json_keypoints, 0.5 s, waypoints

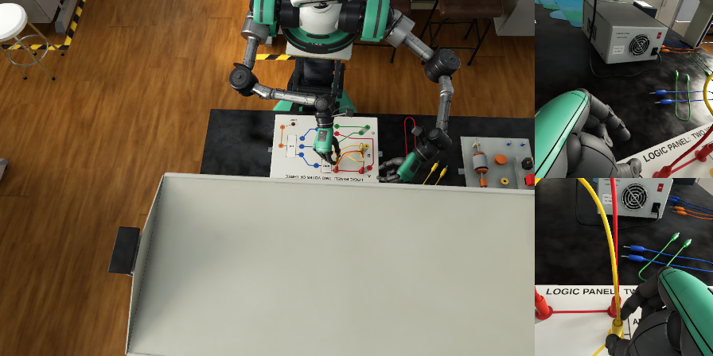R 575 129 69, 16 45 -88, 95 -30 2, 10, tips 17 29 124, 15 63 125, 6 44 65, -10 42 59, -22 41 54. L 629 291 113, -6 -74 -67, -100 8 0, 12, tips 15 -27 124, 16 -66 125, 6 -44 74, -10 -40 66, -21 -39 60. Base. Camera 1227 91 1396, -37 -14 -92, -17 98 -8
{"right": {"points": [555.0, 75.5, 174.8, 560.4, 133.7, 69.0, 588.8, 124.8, 69.7], "thumb": [17.1, 29.2, 123.9], "index": [15.2, 63.5, 124.7], "middle": [6.4, 44.4, 65.1], "ring": [-10.3, 41.8, 59.2], "little": [-22.4, 41.5, 53.7]}, "left": {"points": [636.8, 379.9, 193.1, 613.2, 292.6, 112.5, 645.5, 289.9, 112.5], "thumb": [15.3, -27.4, 124.0], "index": [15.7, -65.9, 125.5], "middle": [6.4, -43.7, 74.0], "ring": [-10.1, -40.2, 65.8], "little": [-21.3, -38.7, 59.5]}, "base": [0.0, 0.0, 0.000]}

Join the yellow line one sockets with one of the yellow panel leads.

{"right": {"points": [554.8, 76.2, 183.5, 560.6, 134.3, 77.7, 588.1, 125.6, 78.4], "thumb": [15.7, 29.5, 123.9], "index": [14.3, 64.1, 124.4], "middle": [6.5, 43.2, 73.6], "ring": [-10.2, 40.3, 65.0], "little": [-20.8, 39.6, 59.4]}, "left": {"points": [637.0, 379.8, 192.5, 613.3, 292.5, 112.0, 645.6, 289.8, 111.9], "thumb": [15.0, -28.2, 124.3], "index": [15.2, -66.8, 125.3], "middle": [6.3, -43.6, 73.5], "ring": [-10.2, -40.7, 65.3], "little": [-20.6, -38.9, 59.0]}}
